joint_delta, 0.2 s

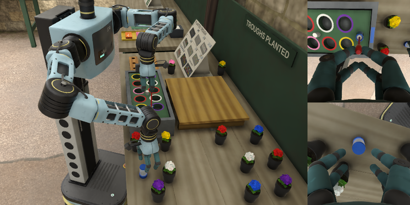R joints 98 68 -124 107 -96 64 92, 425 -329 74, 0 0 -100, -63 78 0, 48, tips 19 -33 131, 19 32 131, -19 32 131, -19 -32 131. L joints 95 4 -88 100 -85 93 30, 341 -73 244, 0 3 -100, 40 -92 -3, 8, tips 18 11 131, 19 -12 131, -19 -6 130, -19 6 130. Torso joints 744. Base. Camera 620 -992 862, -21 78 -59, 96 28 2

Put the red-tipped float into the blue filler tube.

R500500500500500500500501t500500500i500501501m500501501r500499501 L466501458506458461503492t500492497i500514494m500510496r500490495 B500500500
